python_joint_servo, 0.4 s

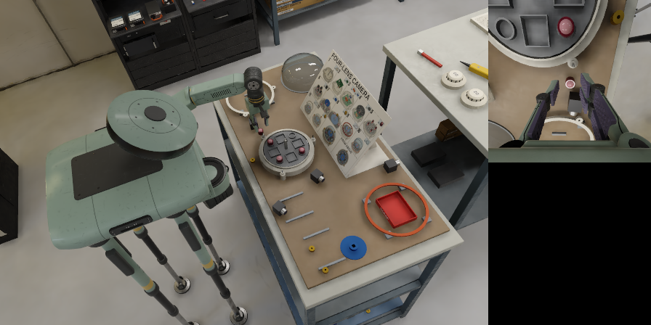R joints -107 106 66 119 64 102 71, 501 256 92, 0 0 -100, -100 -1 0, 37. Torso joints 597. Base. Camera 236 -816 1312, 9 60 -80, 93 -33 -14
arm.servo_j([-1.862, 1.851, 1.155, 2.075, 1.114, 1.773, 1.242])
arm.gripper.move(0.037)
torso.move(0.597)
base.move(0.000, 0.000, 0.000)

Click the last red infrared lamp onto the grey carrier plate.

arm.servo_j([-1.883, 1.808, 1.206, 2.081, 1.182, 1.754, 1.285])
